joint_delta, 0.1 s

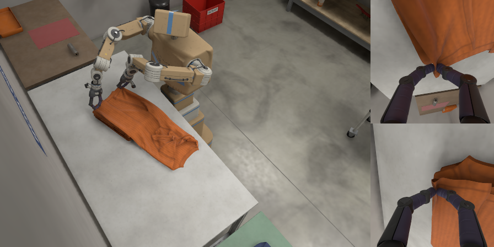R joints 108 -5 -123 52 -52 19 -40, 588 -65 103, 35 15 -93, -89 -26 -38, 0, tips 0 0 144, 0 15 145. L joints 114 -14 -106 90 -51 3 24, 358 -121 105, 20 -36 -91, 98 11 17, 0, tips 0 15 145, 0 -2 146. Torso joints 437. Base. Camera 856 1160 1558, -37 -45 -82, -80 60 3

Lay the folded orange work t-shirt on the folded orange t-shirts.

R478494489480517491493500t500527480i500458472 L476492481480514482486499t500467481i500542464
